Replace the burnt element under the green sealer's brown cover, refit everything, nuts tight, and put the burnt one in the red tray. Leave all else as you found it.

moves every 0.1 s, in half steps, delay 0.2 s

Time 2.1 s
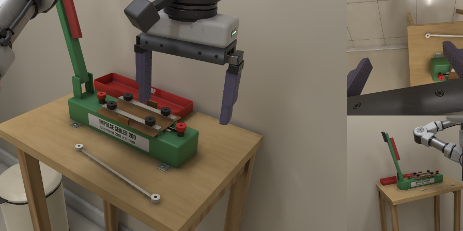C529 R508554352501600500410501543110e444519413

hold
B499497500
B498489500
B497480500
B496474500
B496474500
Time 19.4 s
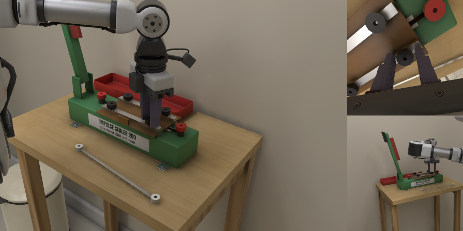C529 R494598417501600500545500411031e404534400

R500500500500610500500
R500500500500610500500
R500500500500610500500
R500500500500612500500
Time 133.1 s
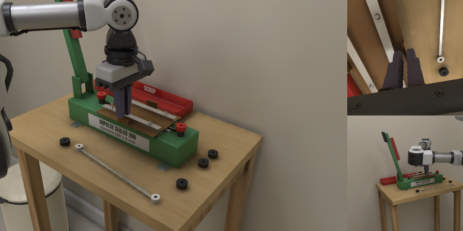C529 R478597421501600501443501418008e391544393

hold
hold
hold
R500500500500500500492
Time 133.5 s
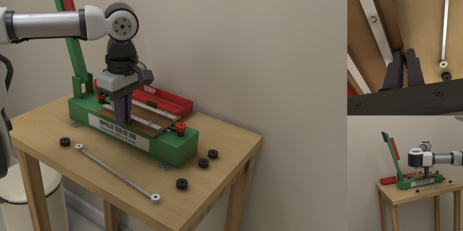C529 R478601421501600501443501418008e391546393

hold
hold
hold
hold
hold
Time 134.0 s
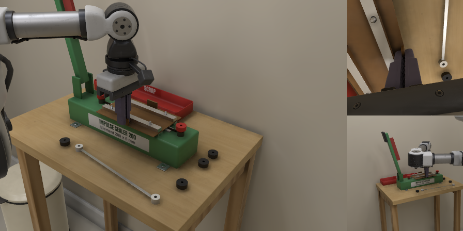C529 R478601421501600501443501418003e391546393

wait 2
R500490500
R500480500
R500474500
R500470500
R507466502
R519464505
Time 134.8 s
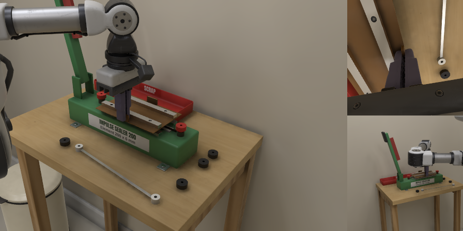C529 R478598421500600500443501418003e391544393

R548472511
R575484516
R590492519
R594496521
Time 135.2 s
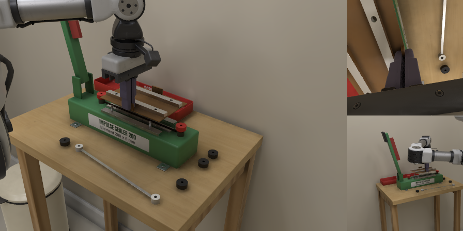C529 R483591422500600500443501418003e396540396

R597500522
R597500522
R597500522
R594504521
